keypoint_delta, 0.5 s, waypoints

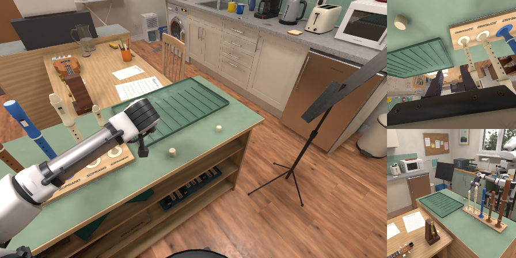R -209 440 466, -40 72 56, -81 0 -58, 40. Base. Camera 644, 0 69 73, 100 0 0

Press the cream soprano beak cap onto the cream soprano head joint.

R620633549501501501501501501
